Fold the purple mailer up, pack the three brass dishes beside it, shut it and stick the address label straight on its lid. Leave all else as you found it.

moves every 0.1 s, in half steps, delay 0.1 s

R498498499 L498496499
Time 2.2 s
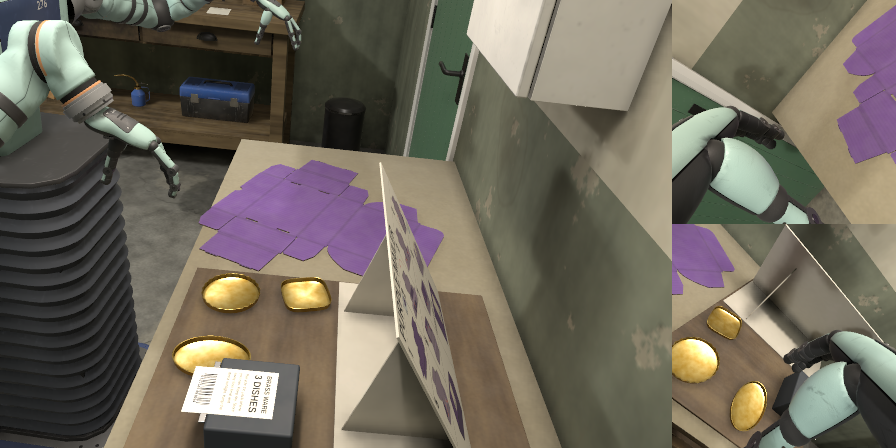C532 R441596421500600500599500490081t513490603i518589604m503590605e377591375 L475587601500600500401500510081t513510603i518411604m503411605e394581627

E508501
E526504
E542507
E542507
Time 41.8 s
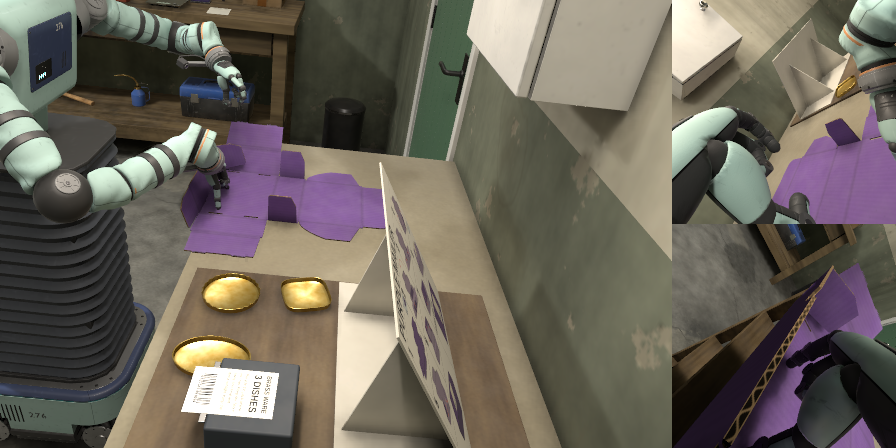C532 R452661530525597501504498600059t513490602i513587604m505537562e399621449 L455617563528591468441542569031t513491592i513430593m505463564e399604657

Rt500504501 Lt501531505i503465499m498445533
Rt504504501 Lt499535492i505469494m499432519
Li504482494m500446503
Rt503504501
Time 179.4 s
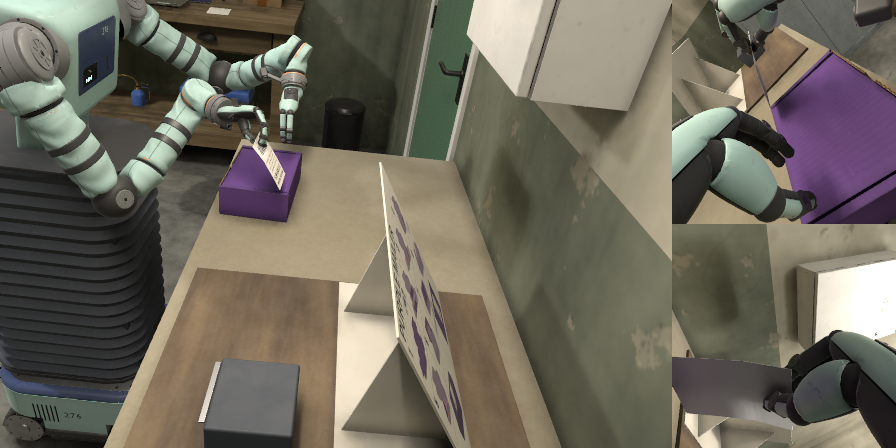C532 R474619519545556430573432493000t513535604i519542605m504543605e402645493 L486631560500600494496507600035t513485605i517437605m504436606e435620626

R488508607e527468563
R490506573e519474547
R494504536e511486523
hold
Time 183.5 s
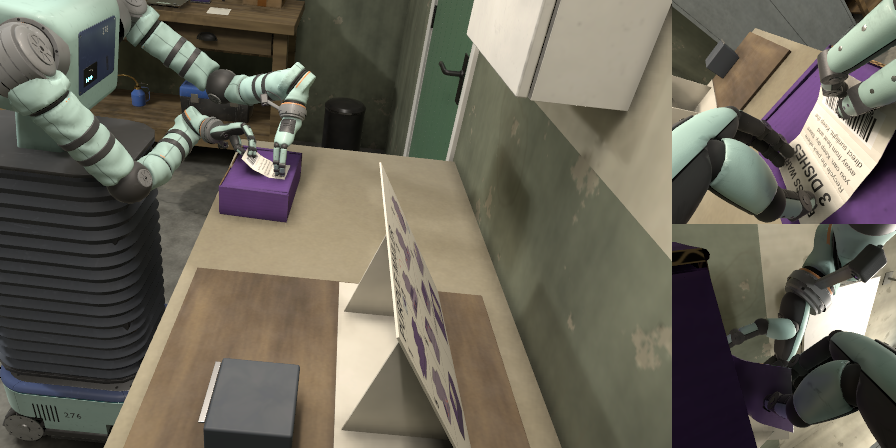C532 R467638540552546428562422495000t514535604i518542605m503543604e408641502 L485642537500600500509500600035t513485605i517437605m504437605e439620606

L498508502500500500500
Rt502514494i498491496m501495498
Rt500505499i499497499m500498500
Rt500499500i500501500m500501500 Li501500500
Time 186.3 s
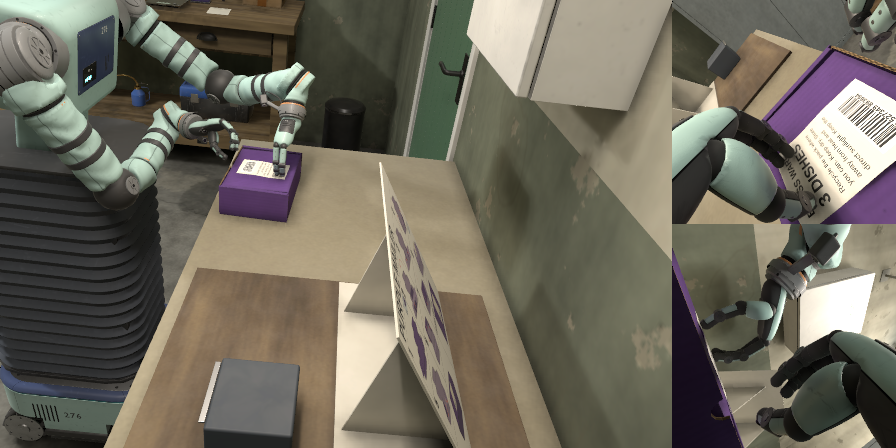C532 R452637536550550429566425494021t512522604i518556605m503556605e399646497 L485642537500600499509501600035t513485605i517437605m503437605e439620606

R459524442503500518500e444528455
R475538449503502516500e448522461 Lm501498501
R492550460503502516500e460512466
R505546474503500514500
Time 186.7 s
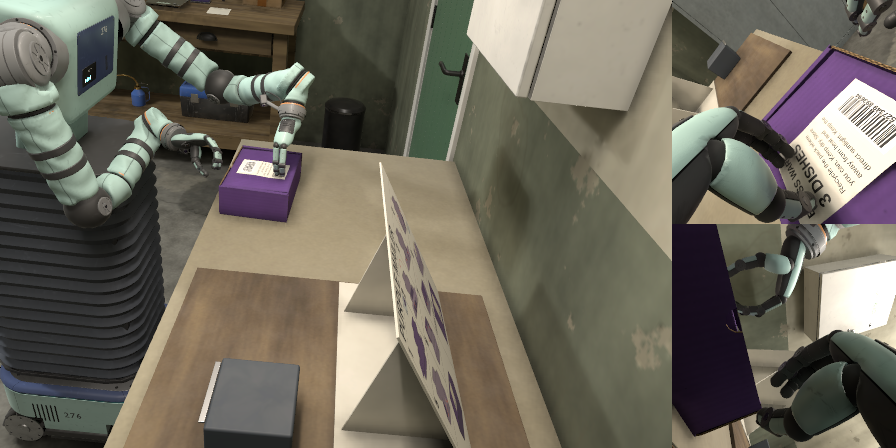C532 R446644526544557431574434493021t512522604i518556605m503556605e390651490 L485642537500600499509501600035t513485605i517437605m503437605e439621606

R511534485503500510500
R510518493 Lm500498501
hold
hold
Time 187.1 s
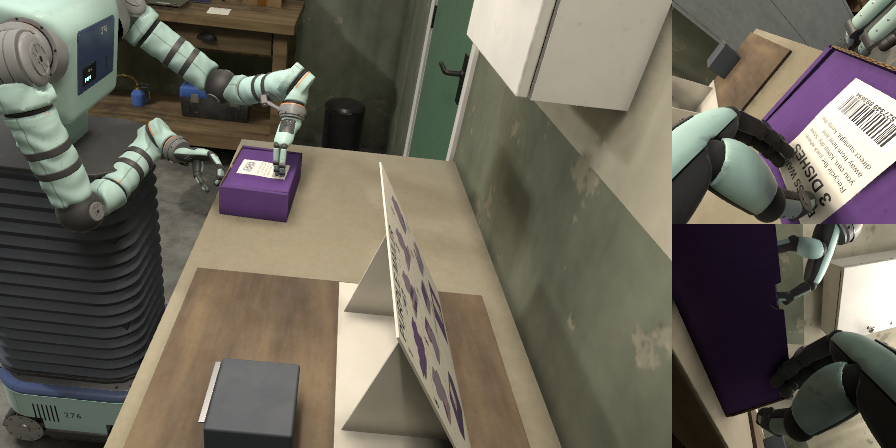C532 R448651523541560431578438492021t512522604i518556605m503556605e387651486 L485642537500600499509500600035t513485605i517437605m504437605e439620606

Lm500497501
hold
Ri500501501
R500498502
Li500499500
hold
Li501499500
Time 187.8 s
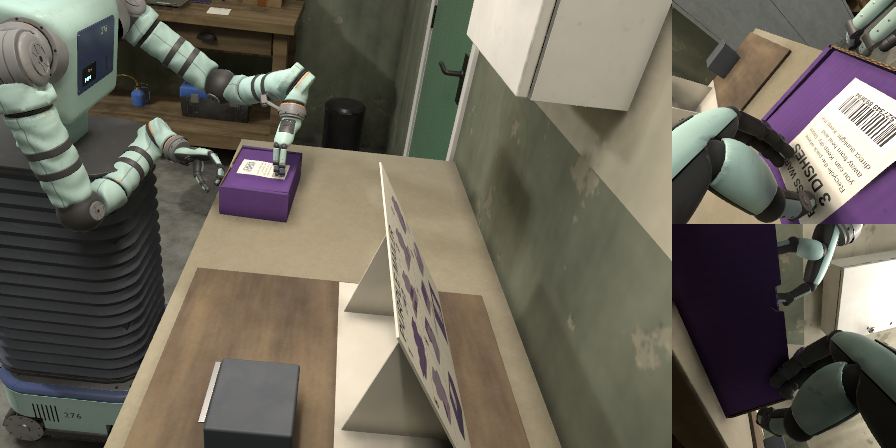C532 R448651524541561432578438492021t512522604i518556606m503556605e388651486 L485642537500600500509500600035t513484604i518437605m504437605e439620606

Lm500498502
hold
L490508501
L476508503
Ri500500499 L466508504i499501500m500497502
L462506504
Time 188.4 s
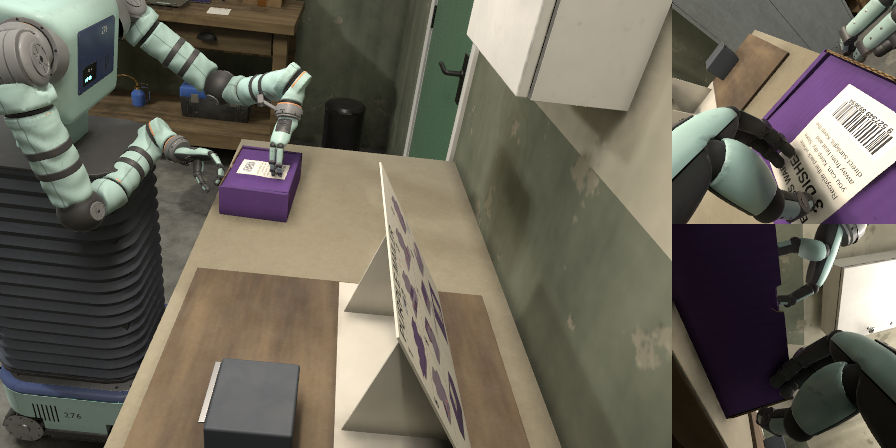C532 R448651524541561432578438492021t512522604i517556606m503556605e388651486 L483642537501600499509500600035t511484604i518436605m503437605e438621607

L462506506t502500500
Ri501501500 L462506506m501497501
L462506504i501500500
Ri501502501 L462506504t502500500
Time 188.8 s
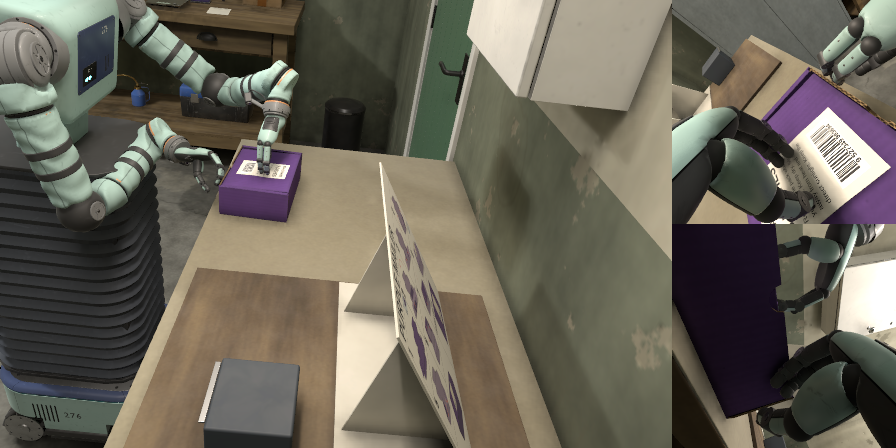C532 R448651524541561432578438492020t512522604i518555605m503556605e388651486 L475642538501600499509501600035t512484604i517437605m503436606e435624611

L462504504
L464504504t500501500m501498501
Ri500502500 L464506504
L462506504
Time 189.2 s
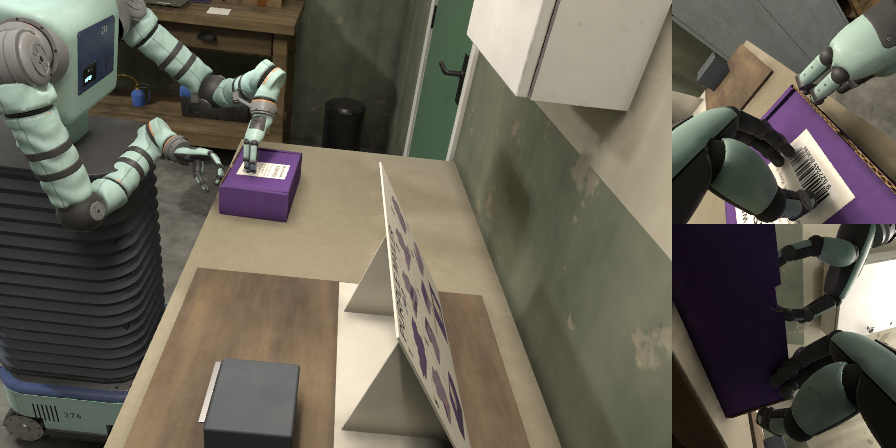C532 R448651524541561432578438492020t512522604i518555605m503556605e388651486 L468643539501600499509501600035t513484604i518437605m503436605e432627615

L470504504
hold
Ri500503501 L494504500m501499501
hold
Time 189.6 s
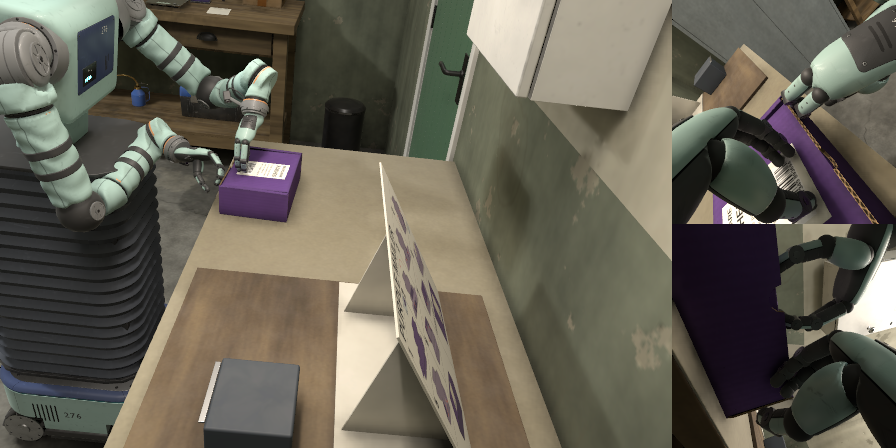C532 R448651524541561432578438492020t512522604i518555605m503556605e388651486 L463643539500600499509501600035t513485604i518437605m504436605e431629617

hold
hold
R480488497 L498482502502496500500m500499501
R462476492 L499458510500490500500
R465458474i500499500 L500440532498484500500m499501500
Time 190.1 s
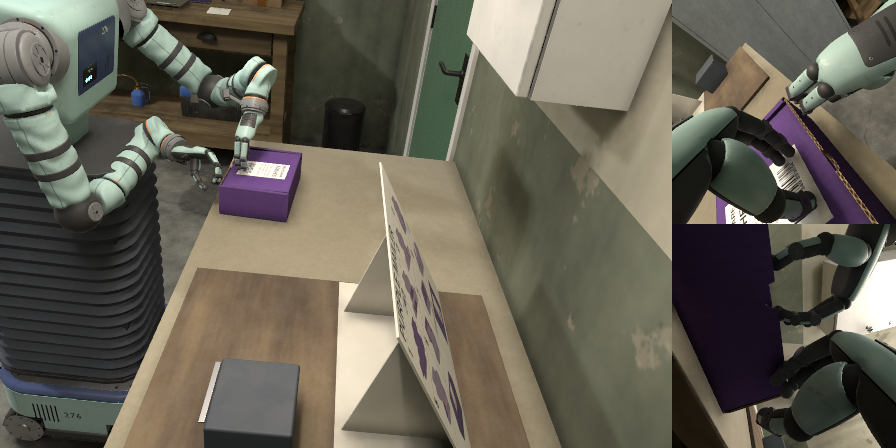C532 R444649523541561432578438492022t512522604i518558606m503556605e385652486 L463639540500600499505501600036t513485604i518437605m504435606e432627619

R475442451 L503438556496480500500m499501499e505478550
R489436439 L506450576496478500500e489486563
R501438436e506496460 L507464586496478500500m500501499e478488571
R503448450e503496472 L507472592496478500500e470488574
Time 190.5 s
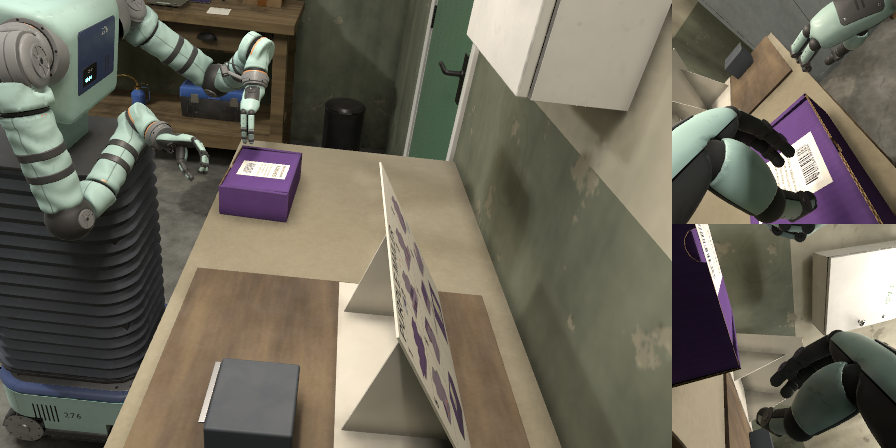C532 R441637512541561432578439492021t512522604i518557606m503556605e385652479 L464629553501600497491504600035t513485604i518437605m503436605e432624628

R502462464e501498482 L505474592496478500500e466488572
R499480480e499500490 L505474592496478500500e464486568
R498492494e500500496 L505474590498480500500e461484562
L504478572498484500500e468486548
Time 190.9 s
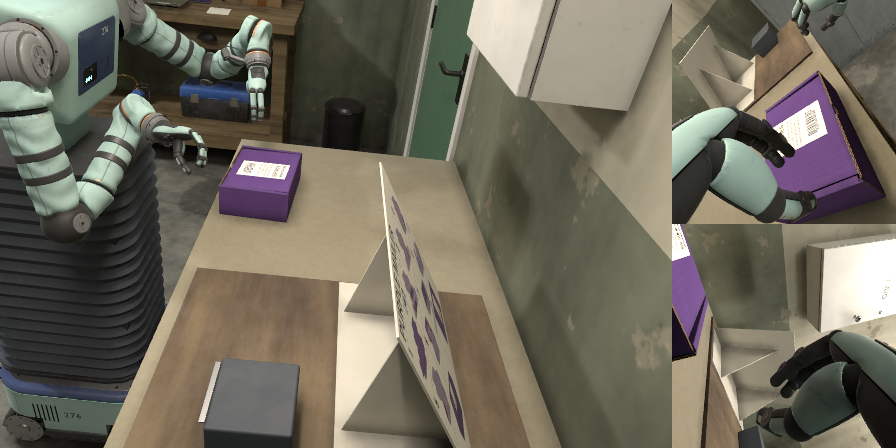C532 R441631506541561432578438492021t512522604i518556606m503556605e385651475 L466623576502600493473507596035t513485604i518437605m503437605e421620648

L503484550498488500500e478490531
L501492526500492502500e489494515
hold
hold
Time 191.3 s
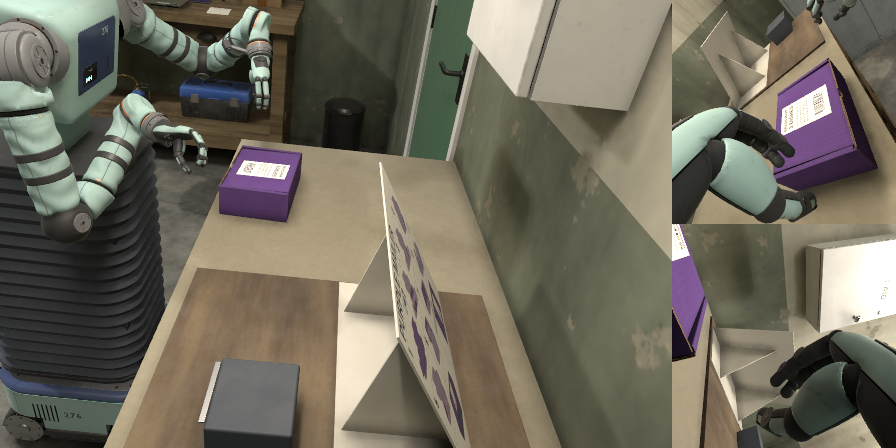C532 R442631506541561431578438492021t512522604i518556606m503556605e385651475 L467621583502600492467508594035t513485604i518437605m503437605e418619652

hold
hold
hold
R498498498
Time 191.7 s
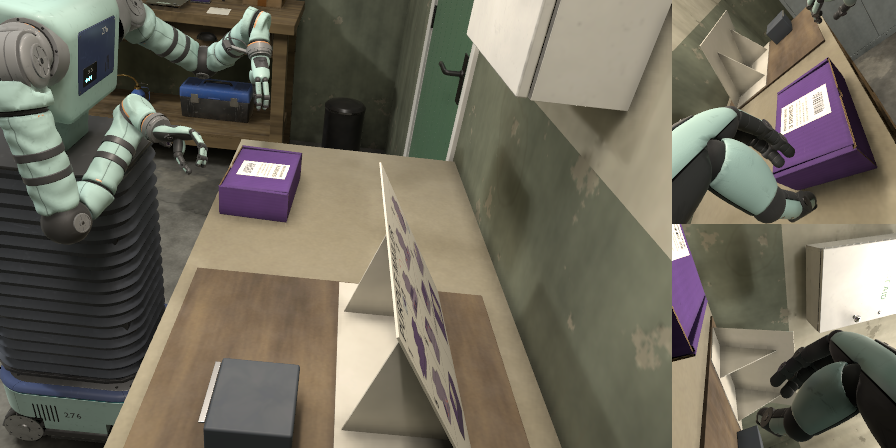C532 R442631506541561431578438492021t512522604i518556606m503556605e385651475 L467621583502600492467508594035t513485604i518437605m503437605e418619652

hold
hold
hold
hold
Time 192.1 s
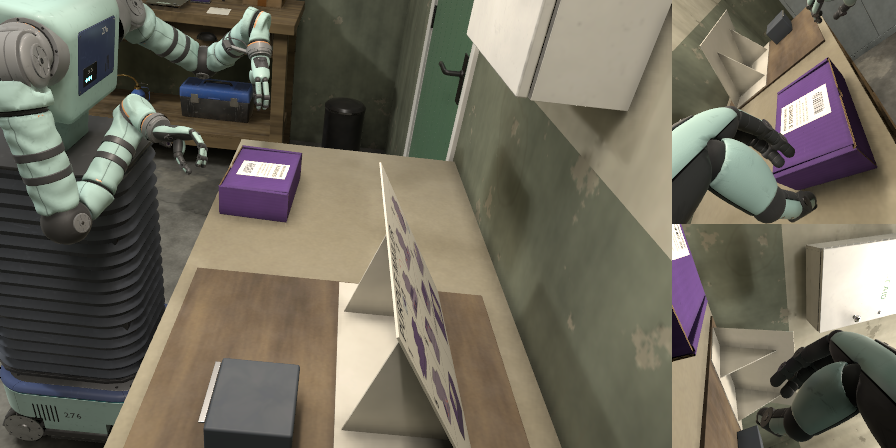C532 R442631506541561431578438492021t512522604i518556606m503556605e385651475 L467621583502600492467508594035t513485604i518437605m503437605e418619652

done
